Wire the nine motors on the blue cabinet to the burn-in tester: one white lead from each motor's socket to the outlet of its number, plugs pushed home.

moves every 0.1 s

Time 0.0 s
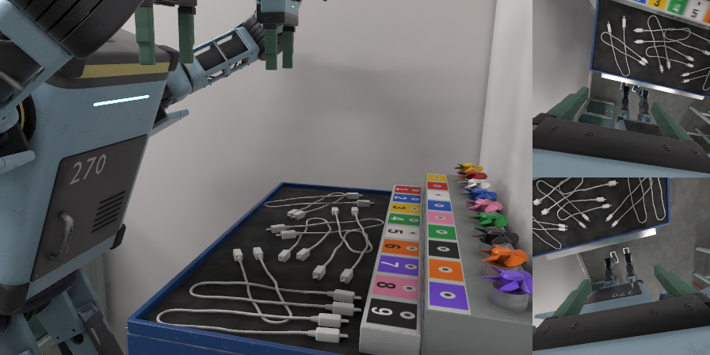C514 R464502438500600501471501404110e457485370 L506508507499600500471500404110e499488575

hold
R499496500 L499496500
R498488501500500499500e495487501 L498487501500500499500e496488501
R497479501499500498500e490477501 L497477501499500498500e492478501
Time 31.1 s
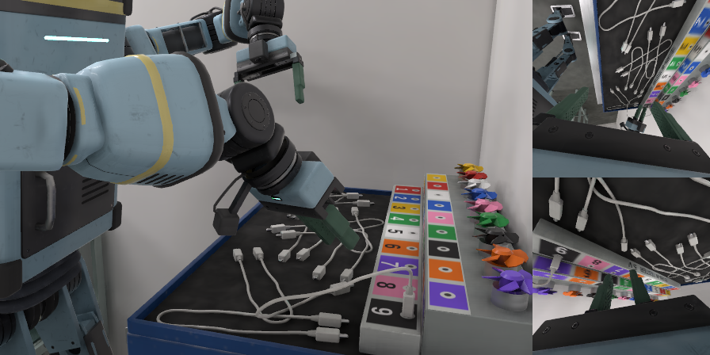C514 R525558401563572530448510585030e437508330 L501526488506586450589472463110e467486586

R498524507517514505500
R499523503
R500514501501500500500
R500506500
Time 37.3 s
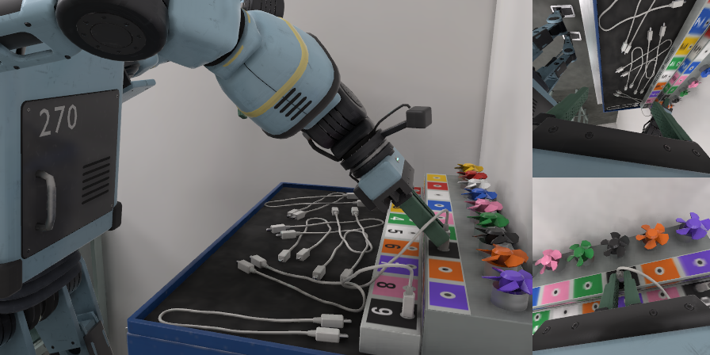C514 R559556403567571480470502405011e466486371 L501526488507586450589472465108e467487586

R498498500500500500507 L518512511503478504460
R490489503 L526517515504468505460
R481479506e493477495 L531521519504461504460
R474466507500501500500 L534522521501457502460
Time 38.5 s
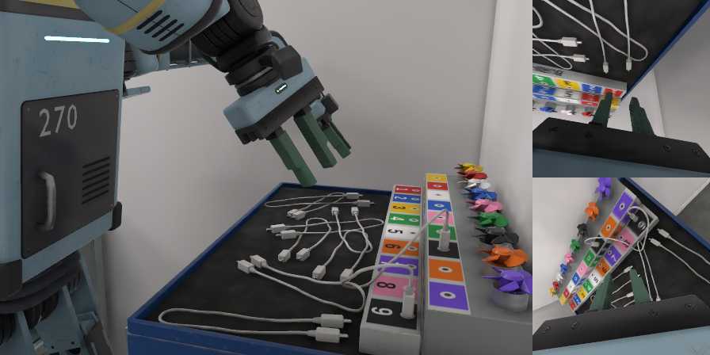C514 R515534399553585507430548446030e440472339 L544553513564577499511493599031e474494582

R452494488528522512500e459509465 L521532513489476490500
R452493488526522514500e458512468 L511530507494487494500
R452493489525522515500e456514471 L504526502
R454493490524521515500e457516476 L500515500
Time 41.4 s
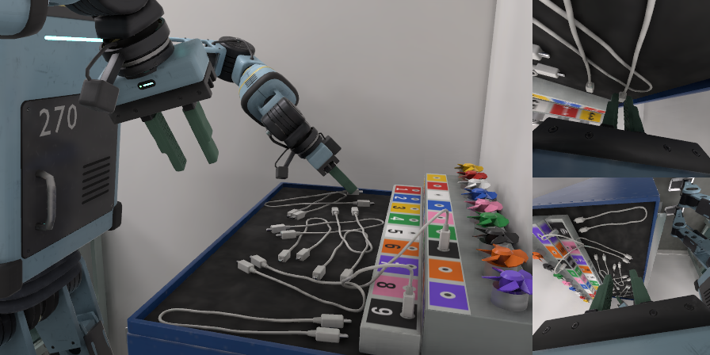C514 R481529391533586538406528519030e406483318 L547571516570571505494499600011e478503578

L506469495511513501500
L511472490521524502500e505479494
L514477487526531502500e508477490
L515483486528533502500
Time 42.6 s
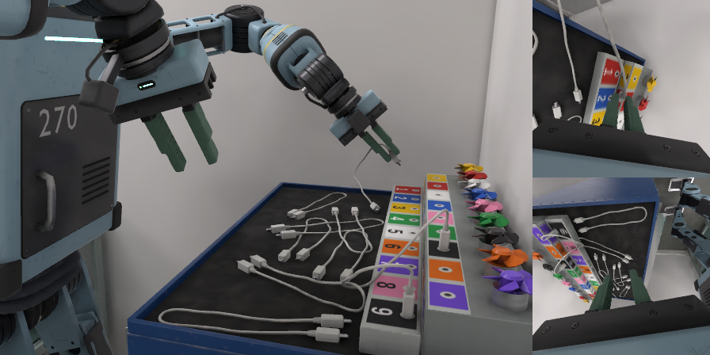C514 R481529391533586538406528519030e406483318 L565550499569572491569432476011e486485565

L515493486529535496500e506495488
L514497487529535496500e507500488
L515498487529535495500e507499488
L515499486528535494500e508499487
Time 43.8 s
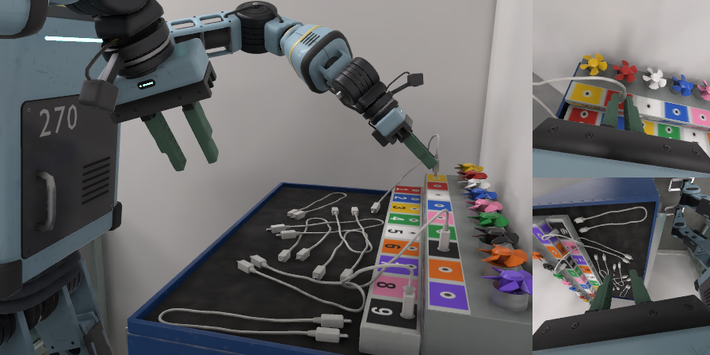C514 R481529391533586538406528519030e406483318 L579552485567571479471500404011e494485550

L500500500500500500500
hold
hold
hold
L502503499500500501500
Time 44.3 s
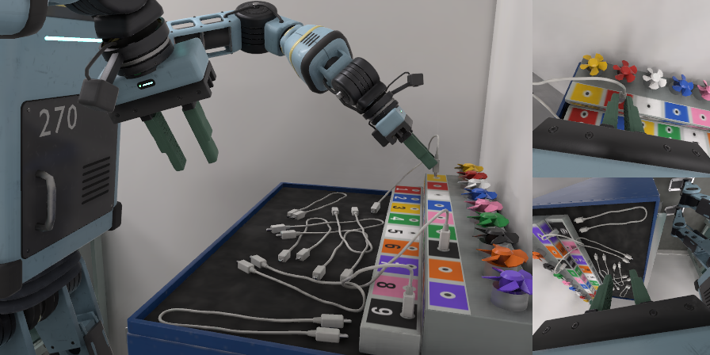C514 R481529391533586538406528519030e406483318 L579552485567571479471500404011e494485550

L503507499e503509498
L503508499500500501500e503512500
L503507500e502510500
L501506500e501507500
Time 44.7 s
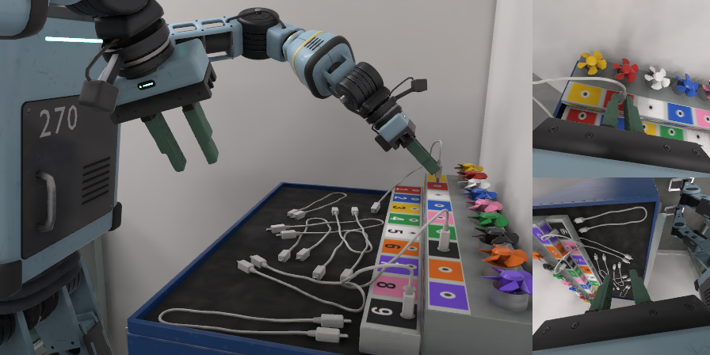C514 R481529391533586538406528519030e406483318 L581555485566572479470500404011e495489550

L500507500
L500509500
L500509499
L500510500
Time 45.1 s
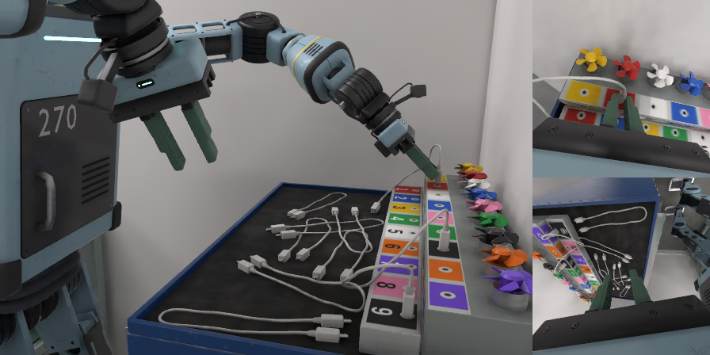C514 R481528391533586538406528519030e406483318 L581558485567571479471500404011e495490549

L500511500
L500511500
hold
hold
L500503500
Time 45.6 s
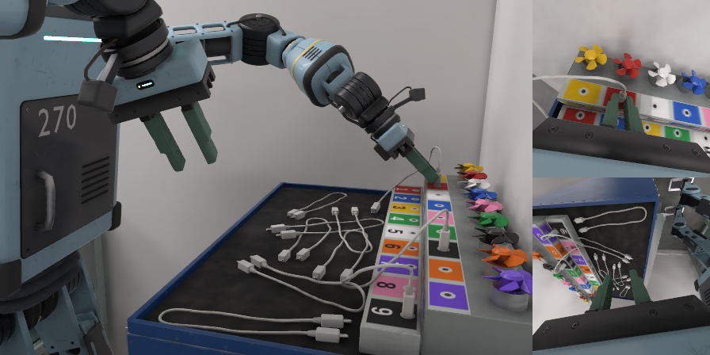C514 R481529391533586538406528519030e406483318 L581559485567571479471500404011e495491549

L500500500
L500499500
hold
hold
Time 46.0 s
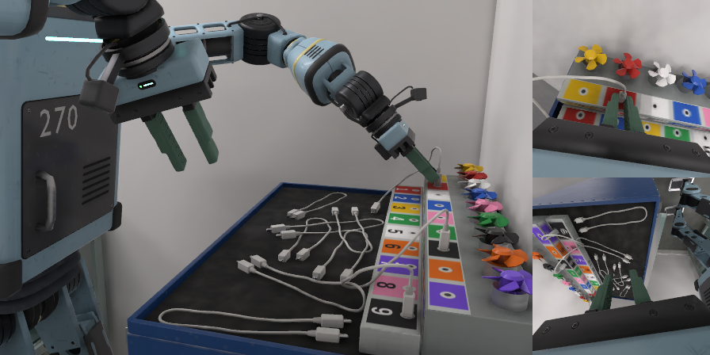C514 R481529391533586538406528519030e406483318 L581559485566572479470500404011e495491549

hold
L500499500500500500514
L500499500500500500507
hold
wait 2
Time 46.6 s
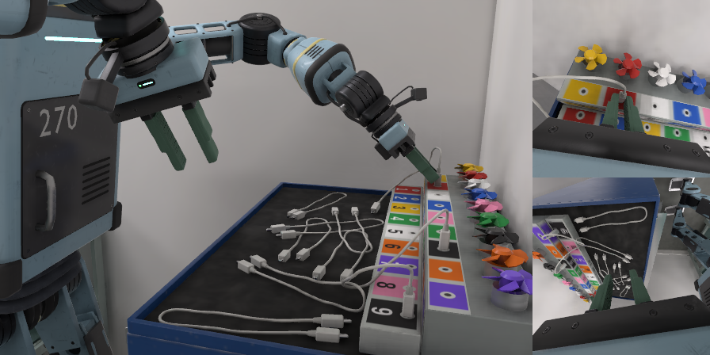C514 R481528391533586538406528519030e406483318 L581559485566572479470500404011e495491549

hold
L498500500
L490491503
L482480506
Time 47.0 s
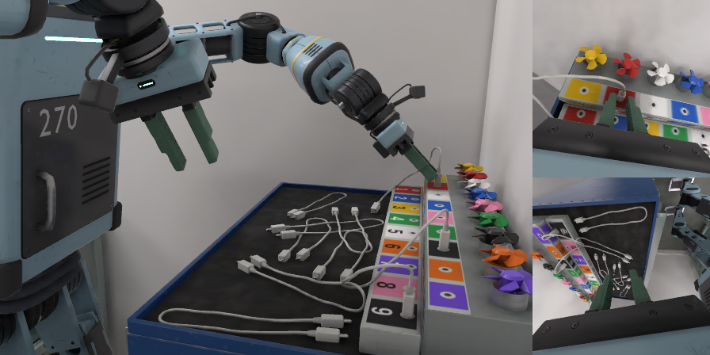C514 R481529391533586538406528519030e406483318 L579557485566572479470500404018e494490551

L476468508499499501500
L473463508496497504512
L477477506486491514500
L483497504476483525500
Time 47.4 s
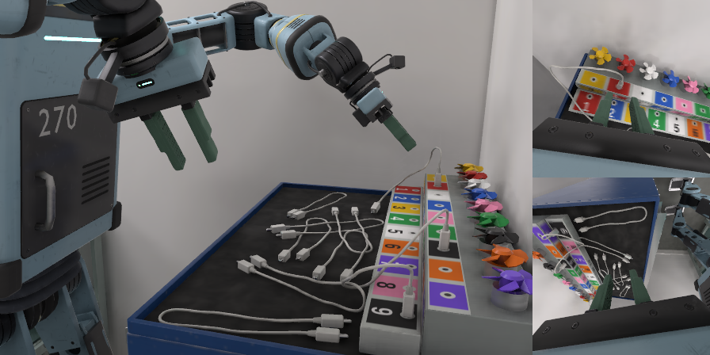C514 R480528391533586538406528519030e406483318 L568544488561576476477488403030e488484561

L487509503474479531500
L488511502475478532500
L488512502477477533500e503511499
L487512502479476534500
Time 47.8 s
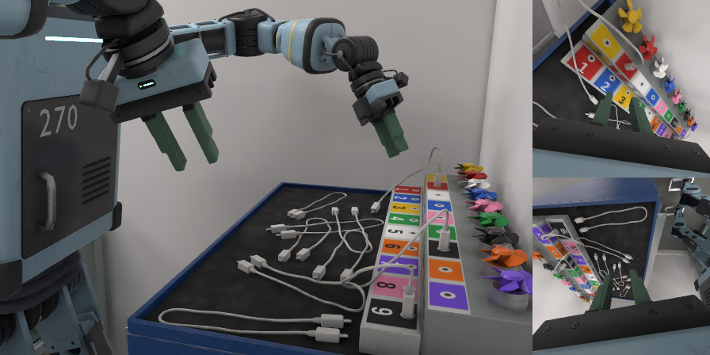C514 R481529391533586538406528519030e406483318 L563548490532587462525454415030e489488562

L487512501482476535500
L488514502485476536500
L488514502488477537500
L488515502490478538500
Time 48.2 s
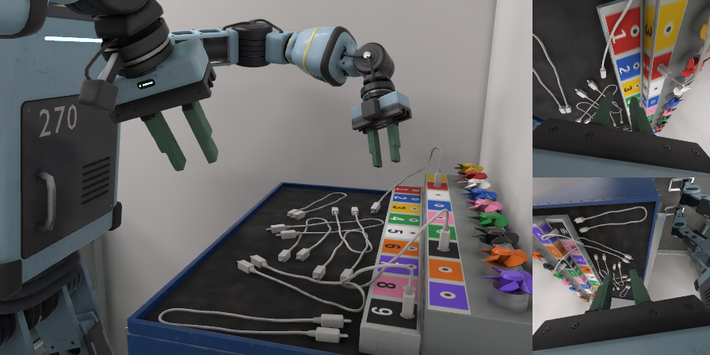C514 R481529391533586538406528519030e406483318 L557554491500585448576466444030e491495559

L489519502493480535500
L491524501495484530500
L495525501497491517500
L498524500499497506500
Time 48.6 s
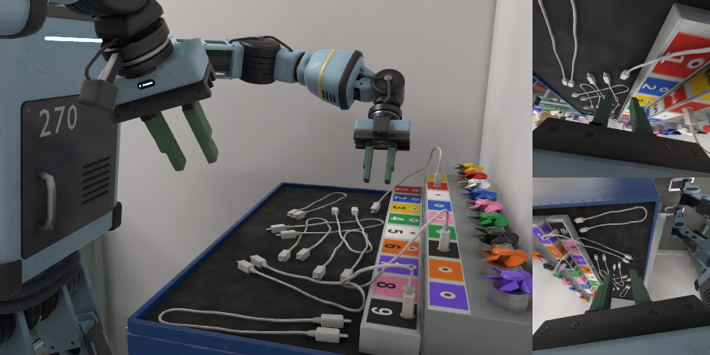C514 R481529391533586538406528519030e406483318 L554563491479577439594500466030e495504552

L500514500
L500505500
hold
hold
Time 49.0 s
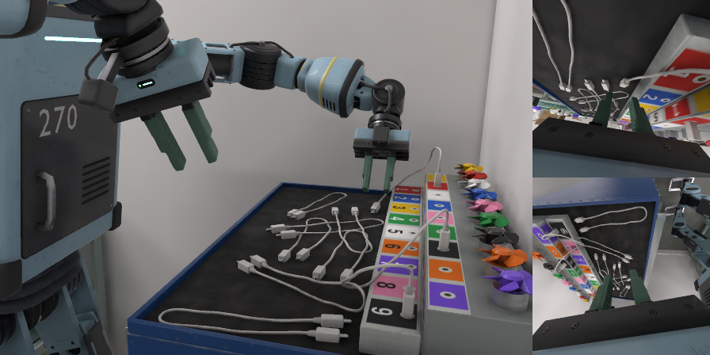C514 R481528391533586538406528519030e406483318 L553567491478576439594500467030e495506551

L501503500508505496494e503489493
L501506500516510492500
L501509500520512491500
L501513501519512492500
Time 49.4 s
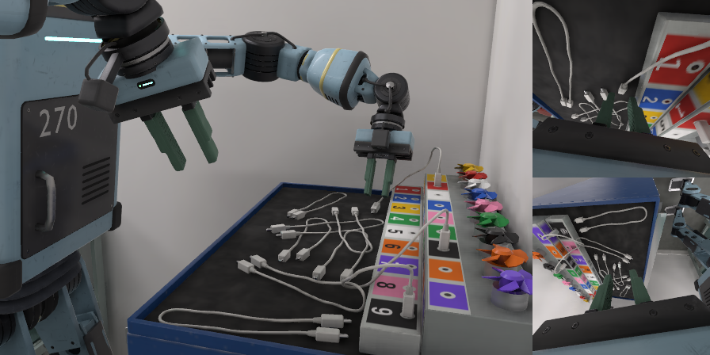C514 R481529391533586538406528519030e406483318 L554569492480588458589499455024e497501546

L501516501512508495500
L500517501505503498500
L500513501
L501505500500500500476
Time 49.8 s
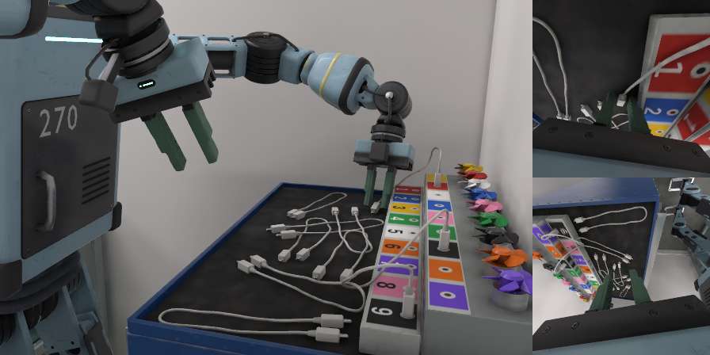C514 R481529391533586538406528519030e406483318 L554575492481593469586500449024e498501542

hold
L500502500
hold
hold
hold
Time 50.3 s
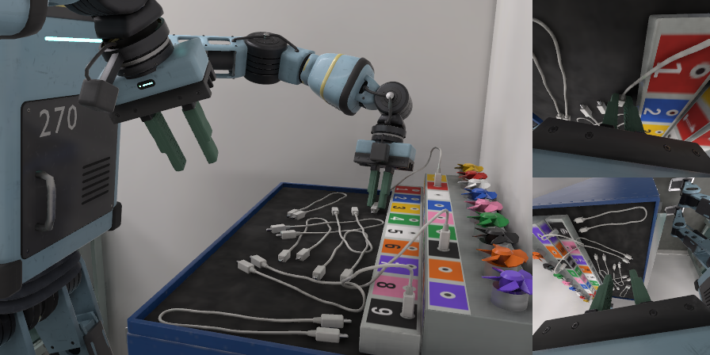C514 R481529391533586538406528519030e406483318 L554576492481593469586500449011e498502542

L500488500
L501474501500503496500
L507468505500512484500
L511474510500522473500
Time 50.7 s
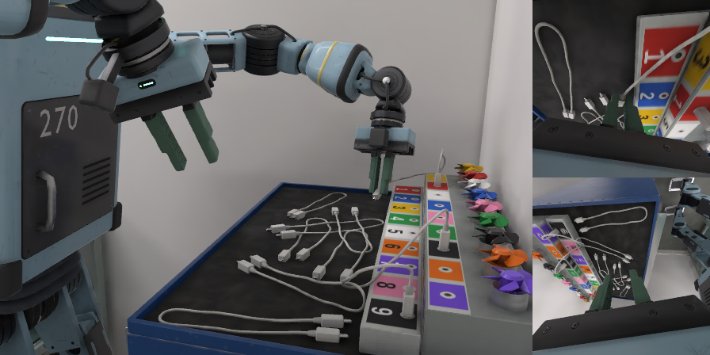C514 R481529391533586538406528519030e406483318 L556567493489595470581491442011e497496547

L514481512502527467500
L516486513504528465500e483485531
L517489513508528465500
L516491512511528465500
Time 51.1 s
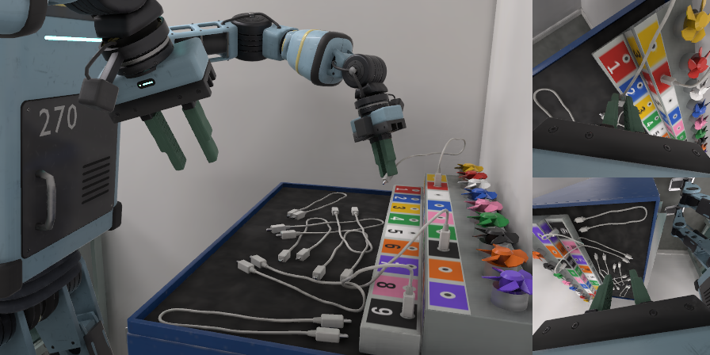C514 R481528391533586538406528519030e406483318 L561561498522594472544465417011e490489560

L515495512514527466500
L515495513517525466500
L515495512518521468500
L513498509518518472500
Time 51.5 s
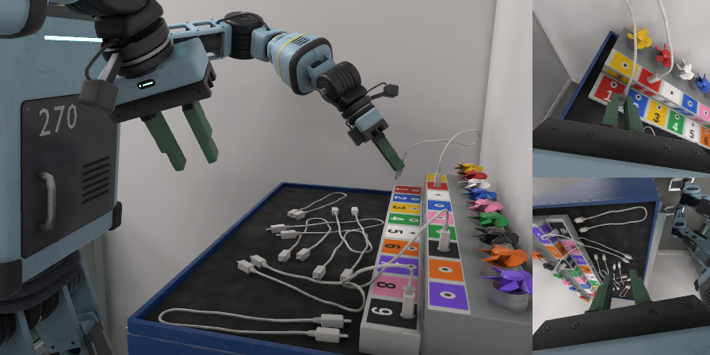C514 R481529391533586538406528519030e406483318 L569558503560576476485481403011e485489568

L513504506514513480500e498517507
L512509503508507488500e502519502
L509508502504502494500
hold
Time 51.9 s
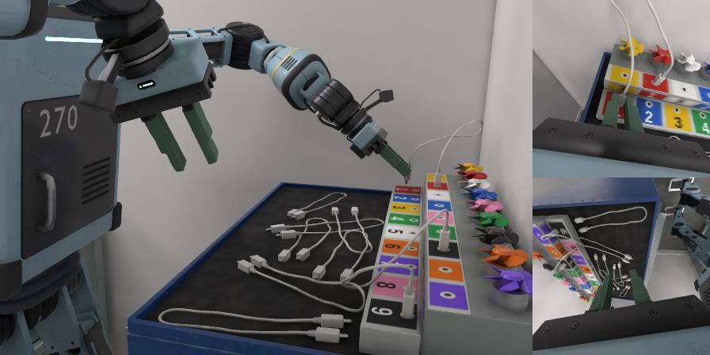C514 R481529391533586538406528519030e406483318 L573561505572566477470499404011e485495569

hold
hold
hold
hold
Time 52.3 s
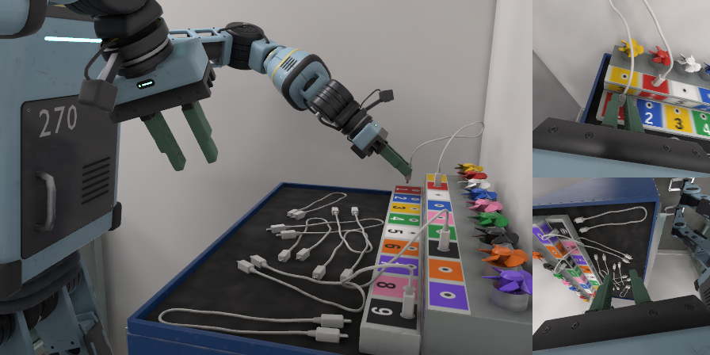C514 R481529391533586538406528519030e406483318 L574560505572565478471500404011e485495569

hold
hold
hold
L507502498500501500500
L512505496500501501500
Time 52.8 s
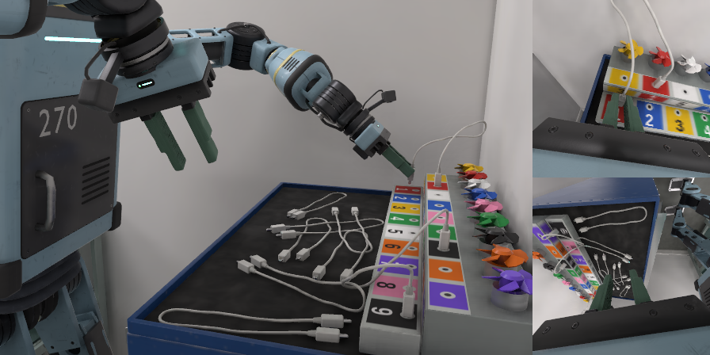C514 R481529391533586538406528519030e406483318 L576561504572565477470499405011e485495568

L510506497
L506504498
L503505500
L501507500
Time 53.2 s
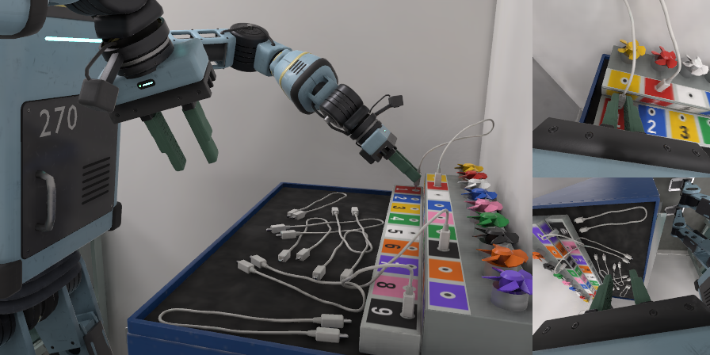C514 R481529391533586538406528519030e406483318 L578564504571566477470499405011e488496565

L500509500
L500510500
L500511500
L500512500
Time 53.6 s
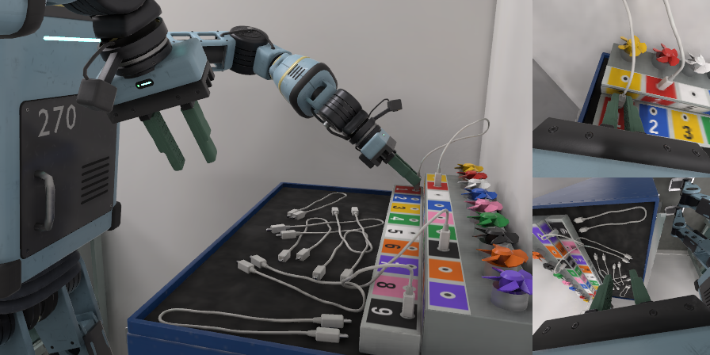C514 R480529391533586538406528519030e406483318 L578565503572565477470499405011e488498565

L500511500501500501500
hold
hold
hold
L500504501
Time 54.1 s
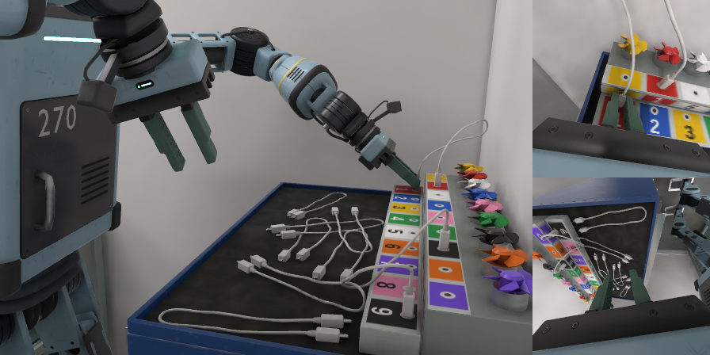C514 R480529391533586538406528519030e406483318 L578566503573565477470500405011e488498565

L500501500
L500500500
hold
hold
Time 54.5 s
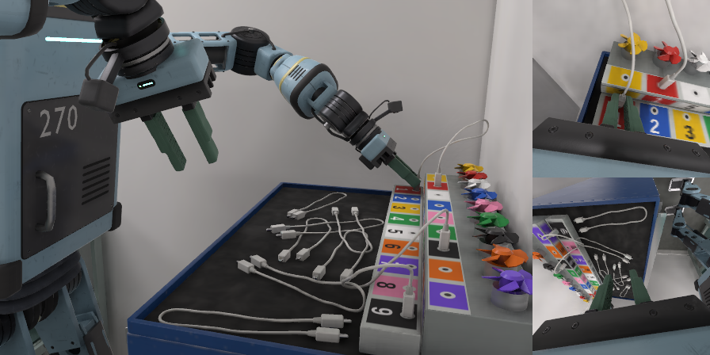C514 R481529391533586538406528519030e406483318 L578566503572566477470500405011e488498565

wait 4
L500499500
hold
hold
L500500500
L500500500500500500514
L500500500500500500508
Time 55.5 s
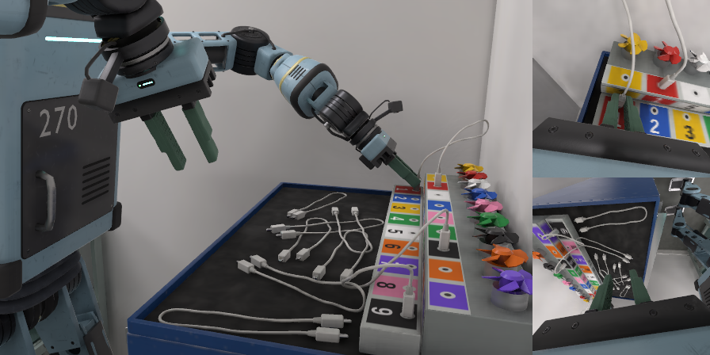C514 R481528391533586538406528519030e406483318 L578566503572566477470500405012e488498565

hold
hold
hold
hold
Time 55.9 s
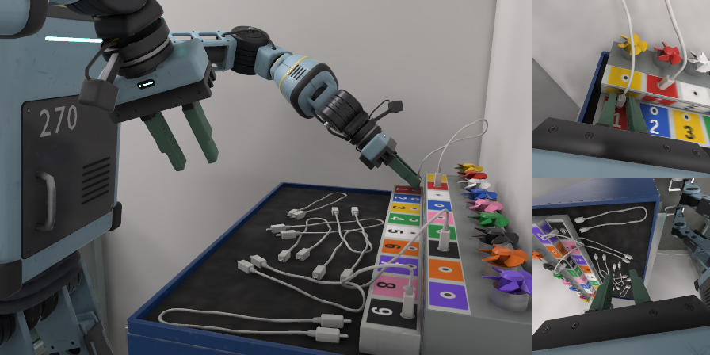C514 R481529391533586538406528519030e406483318 L578566503572566477470500405019e488498565

L500500500500500500481
L500499500
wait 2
L500500500
L500502500
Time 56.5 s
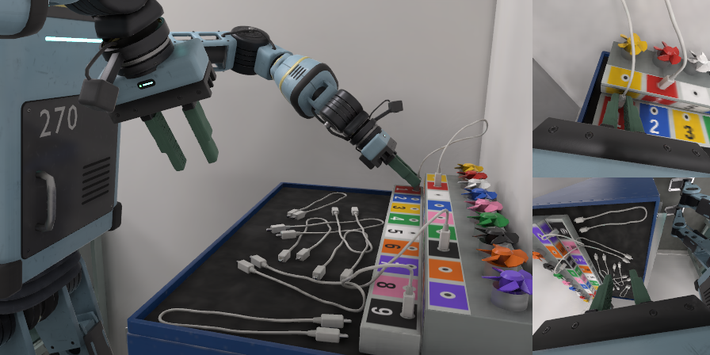C514 R481529391533586538406528519030e406483318 L578566503572566477470500405011e488498565

L500505500
L500507500
L500509501
hold
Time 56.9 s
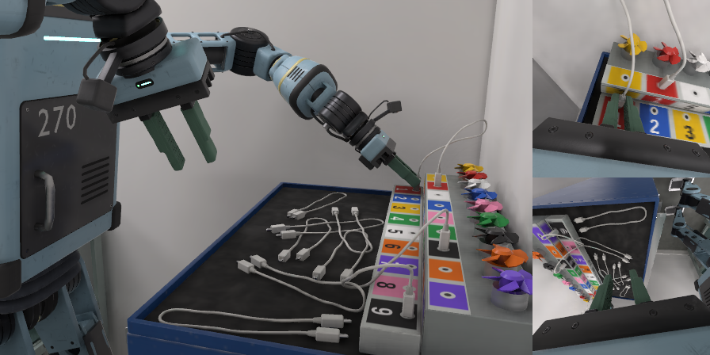C514 R480529391533586538406528519030e406483318 L578566503573565477470500405011e488498565

hold
hold
hold
L500504500
L500500500
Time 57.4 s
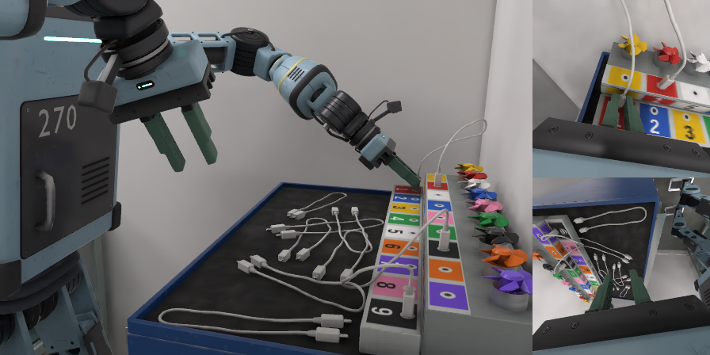C514 R481529391533586538406528519030e406483318 L578566503572565477470500405011e488498565

hold
hold
L500499500
hold
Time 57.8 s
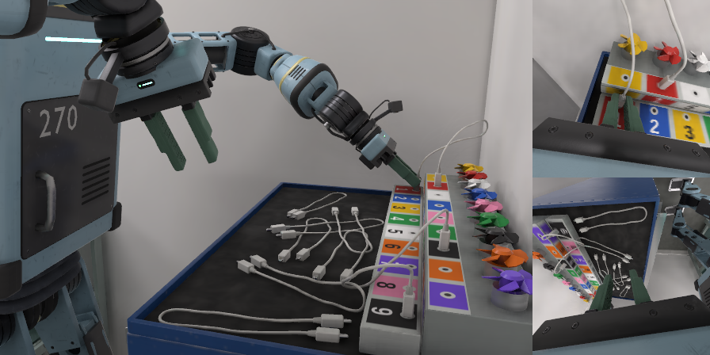C514 R481529391533586538406528519030e406483318 L578566503572566477470500405011e488498565

R502501499500502500500 L500499500500500500514
R508506496501510501500 L500499500500500500507
R516512492501519502500 L498498501
R524519489502529502500e512495504 L489492503
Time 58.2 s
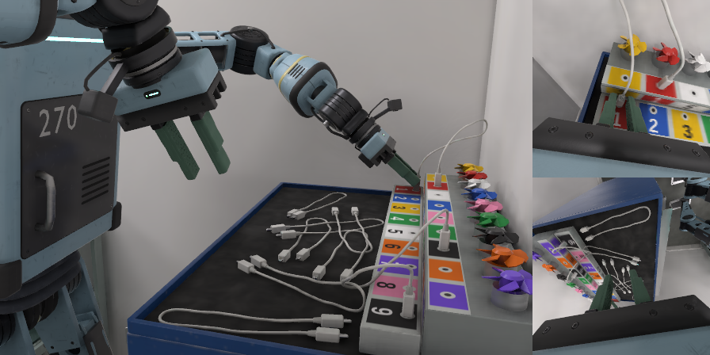C514 R486532388539587532411526538030e408483318 L577565504572566477470500405018e488497565

R530522487503536501500 L480482506
R532522485505539499500 L473469509
R533522484507540497500 L469461507498498502512e478481523
R534523483509541495500 L463466499490493510500e480482519
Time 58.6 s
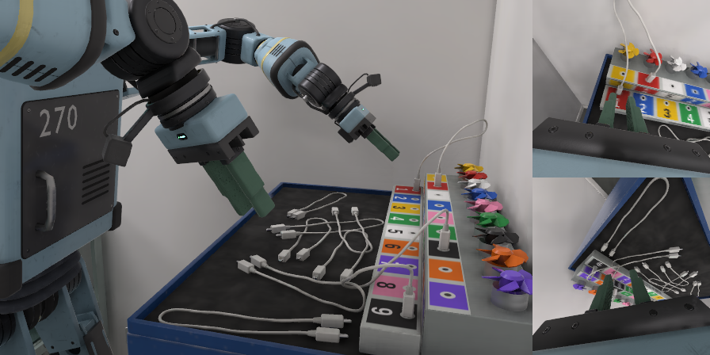C514 R500542382553584512448521583030e416483321 L565550506571567477473496404026e480492575

R534523483511540492500 L458475491482488517500e483488515
R534525484512539490500 L456484486478485522500e486494512
R532524486513536488500 L455485484477483524500e488495510
R526529488512529489500 L453487484478482525500e490495508
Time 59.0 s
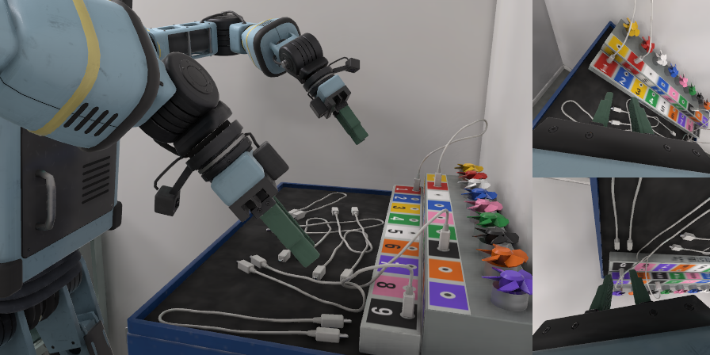C514 R514553375567574493503506600030e426489324 L545542501553579468503461408030e473488581

R519534491509521491500 L452488484479481526500
R510529495504511495500 L453486483481480527500
R503524499 L452485483482479528500
R500514500 L452485484484479528500
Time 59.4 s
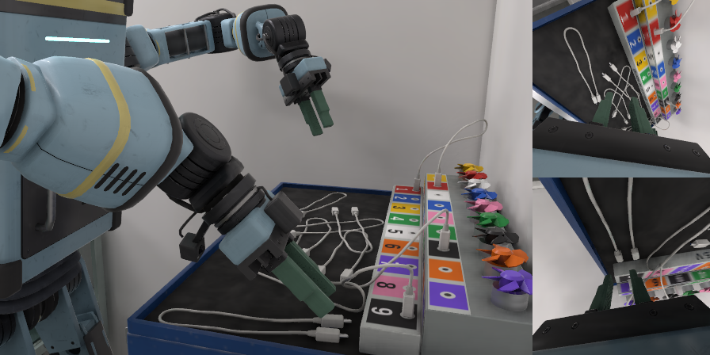C514 R518565373569571487517500598030e431499326 L524536494532586459547448429030e469487584

L453485484486479529500
L456486485488480528500e496493501
L460488486490482526500
L468490489493486521500
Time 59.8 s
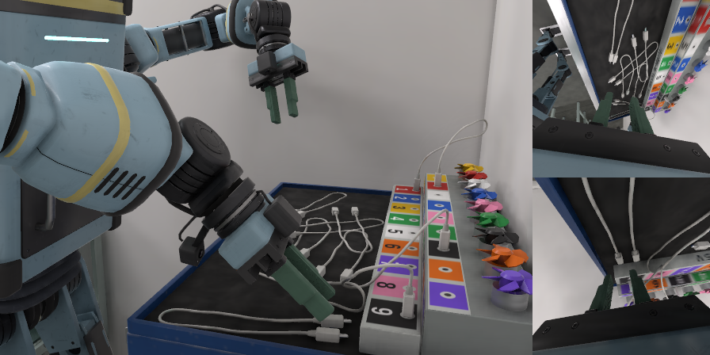C514 R518565373570571487517500598030e431500326 L506530489511587452582465455030e467485585

L477493492495490515500
L488496496498495508500
hold
hold
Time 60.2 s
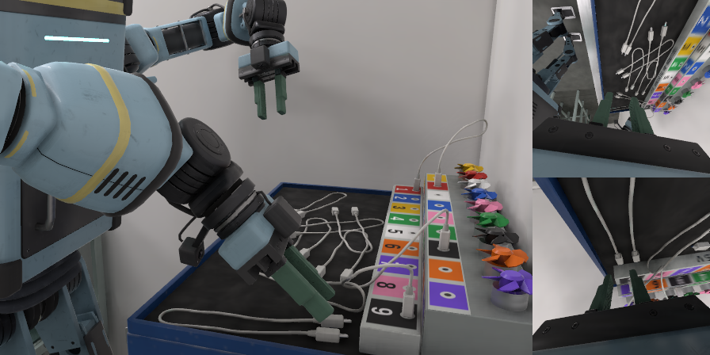C514 R518565373570571487517501599030e431500326 L502529487505586450588472461030e467484585

hold
R500510500501500499494
R500520501e503509502
R500522501
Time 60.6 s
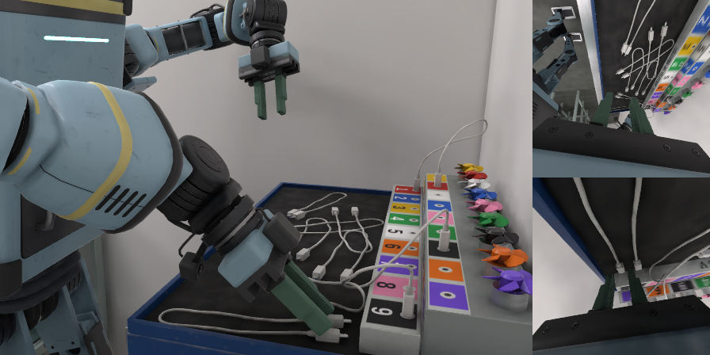C514 R518571373570570488517500599024e432502326 L502529487505586450588472461030e467484585

R501516501
R499511500501500500500 L500500500
hold
hold
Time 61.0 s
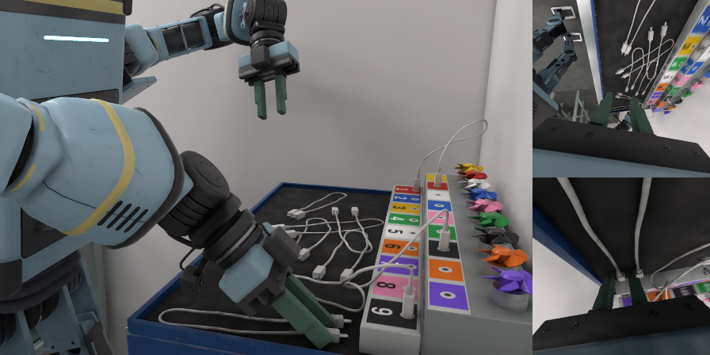C514 R518574373571570489517499599024e432505327 L502529487505586450588472461030e467484585

R499502500500500501476
hold
hold
hold
hold
